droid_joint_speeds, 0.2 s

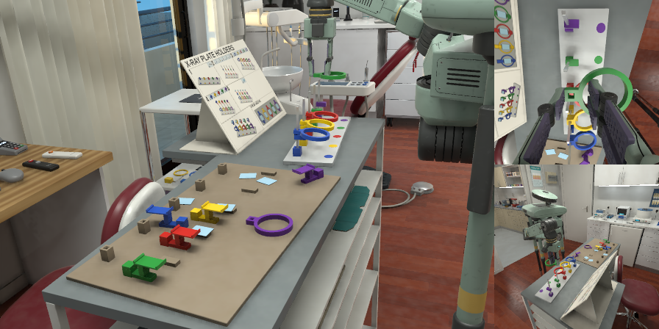R joints 67 112 -73 73 109 -111 -104, 719 -244 196, 2 3 -100, -89 -46 -3, 32. Torso joints 616. Base. Camera -137 894 468, 67 -64 -37, -71 -70 -7

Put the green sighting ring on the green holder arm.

[-0.21, -0.04, -0.12, -0.46, -0.18, -0.02, -0.31, 0.79, -0.001, 0.000, 0.000, 0.00]
